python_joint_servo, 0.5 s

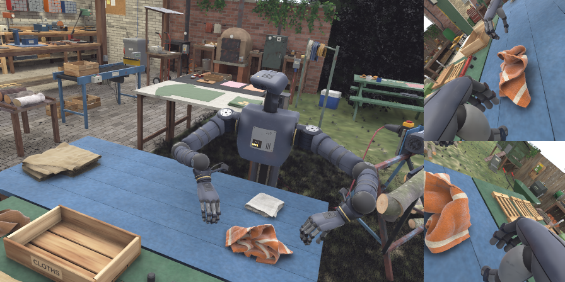R joints 66 25 -56 82 61 -60 3, 668 -43 892, 15 14 -98, 72 67 20, 39, tips 15 21 124, 21 74 125, 4 76 125, -13 76 121, -28 77 109. L joints 80 53 -72 62 121 -72 -63, 630 326 908, 7 -16 -99, -40 90 -17, 38, tips 15 -20 124, 21 -73 126, 4 -73 125, -12 -74 122, -27 -76 109. Torso joints 589. Base. Camera 1618 286 1621, -87 -33 -38, -38 92 9
right.servo_j([1.151, 0.440, -0.977, 1.426, 1.070, -1.039, 0.056])
right.gripper.move(0.039)
right.move_thumb(0.015, 0.021, 0.124)
right.move_index(0.021, 0.074, 0.125)
right.move_middle(0.004, 0.076, 0.125)
right.move_ring(-0.013, 0.076, 0.121)
right.move_little(-0.028, 0.077, 0.109)
left.servo_j([1.391, 0.928, -1.262, 1.083, 2.116, -1.254, -1.108])
left.gripper.move(0.038)
left.move_thumb(0.015, -0.020, 0.124)
left.move_index(0.021, -0.073, 0.126)
left.move_middle(0.004, -0.073, 0.125)
left.move_ring(-0.012, -0.074, 0.122)
left.move_little(-0.027, -0.076, 0.109)
torso.move(0.589)
base.move(0.000, 0.000, 0.000)

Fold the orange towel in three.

right.servo_j([1.177, 0.363, -1.017, 1.423, 0.906, -1.128, 0.310])
right.gripper.move(0.040)
right.move_thumb(0.015, 0.019, 0.124)
right.move_index(0.021, 0.075, 0.126)
right.move_middle(0.004, 0.075, 0.125)
right.move_ring(-0.013, 0.075, 0.121)
left.servo_j([1.227, 0.914, -1.139, 0.989, 2.322, -1.277, -1.356])
left.gripper.move(0.025)
left.move_thumb(0.015, -0.032, 0.123)
left.move_index(0.021, -0.064, 0.124)
left.move_middle(0.005, -0.069, 0.125)
left.move_ring(-0.012, -0.071, 0.122)
left.move_little(-0.027, -0.073, 0.109)
